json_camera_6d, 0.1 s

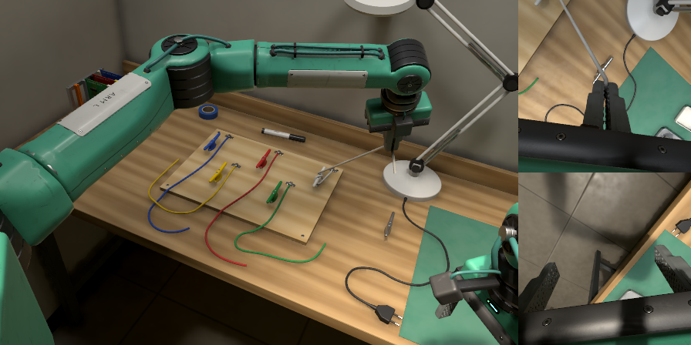R 270 223 556, -6 77 64, -31 -62 72, 110. L 271 -59 912, 13 56 82, 99 -14 -6, 4. Camera 1581, 6 -76 -64
{"right": {"position": [0.270, 0.223, 0.556], "rotation": [-0.948, 0.159, -0.276, -0.313, -0.621, 0.718], "gripper": 0.110}, "left": {"position": [0.271, -0.059, 0.912], "rotation": [-0.081, -0.815, 0.574, 0.989, -0.139, -0.057], "gripper": 0.004}}

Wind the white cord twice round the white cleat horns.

{"right": {"position": [0.270, 0.223, 0.556], "rotation": [-0.948, 0.158, -0.276, -0.313, -0.622, 0.718], "gripper": 0.110}, "left": {"position": [0.284, -0.009, 0.914], "rotation": [-0.229, -0.762, 0.606, 0.969, -0.240, 0.064], "gripper": 0.000}}
